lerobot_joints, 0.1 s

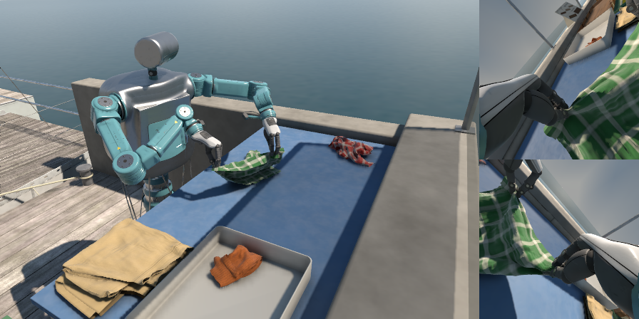R joints 73 21 -64 125 22 -110 67, 502 -60 151, 22 -5 -97, 97 6 21, 0, tips 15 40 124, 22 51 126, 3 47 124. L joints 88 47 -74 102 62 -53 26, 613 155 154, 19 -9 -98, -82 53 -21, 0, tips 14 -37 124, 22 -49 125, 5 -49 125. Torso joints 233. Base. Camera 1313 -856 752, -58 67 -46, 76 65 -3
{"right_j1.pos": 72.8, "right_j2.pos": 21.4, "right_j3.pos": -64.2, "right_j4.pos": 125.3, "right_j5.pos": 21.6, "right_j6.pos": -109.9, "right_j7.pos": 67.3, "right_grip.pos": 0, "right_thumb_x.pos": 14.7, "right_thumb_y.pos": 39.7, "right_thumb_z.pos": 124.0, "right_index_x.pos": 21.8, "right_index_y.pos": 50.9, "right_index_z.pos": 125.9, "right_middle_x.pos": 2.9, "right_middle_y.pos": 46.8, "right_middle_z.pos": 123.9, "left_j1.pos": 88.1, "left_j2.pos": 47.5, "left_j3.pos": -74.1, "left_j4.pos": 102.3, "left_j5.pos": 61.8, "left_j6.pos": -53.0, "left_j7.pos": 26.0, "left_grip.pos": 0, "left_thumb_x.pos": 14.1, "left_thumb_y.pos": -36.9, "left_thumb_z.pos": 124.3, "left_index_x.pos": 21.8, "left_index_y.pos": -49.2, "left_index_z.pos": 125.3, "left_middle_x.pos": 5.1, "left_middle_y.pos": -48.8, "left_middle_z.pos": 124.8, "t1.pos": 233.1, "forward.pos": 0.0, "left.pos": 0.0, "turn_left.pos": 0.0}

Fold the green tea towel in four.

{"right_j1.pos": 77.6, "right_j2.pos": 17.0, "right_j3.pos": -64.4, "right_j4.pos": 121.1, "right_j5.pos": 21.7, "right_j6.pos": -114.7, "right_j7.pos": 68.9, "right_grip.pos": 0, "right_thumb_x.pos": 20.2, "right_thumb_y.pos": 74.4, "right_thumb_z.pos": 105.5, "right_index_x.pos": 17.8, "right_index_y.pos": 24.0, "right_index_z.pos": 111.6, "right_middle_x.pos": 5.3, "right_middle_y.pos": 37.6, "right_middle_z.pos": 118.4, "left_j1.pos": 89.8, "left_j2.pos": 49.6, "left_j3.pos": -72.6, "left_j4.pos": 102.9, "left_j5.pos": 64.4, "left_j6.pos": -52.7, "left_j7.pos": 24.4, "left_grip.pos": 0, "left_thumb_x.pos": 19.5, "left_thumb_y.pos": -72.6, "left_thumb_z.pos": 105.7, "left_index_x.pos": 17.5, "left_index_y.pos": -24.1, "left_index_z.pos": 111.6, "left_middle_x.pos": 5.0, "left_middle_y.pos": -37.6, "left_middle_z.pos": 118.1, "t1.pos": 233.1, "forward.pos": 0.0, "left.pos": 0.0, "turn_left.pos": 0.0}
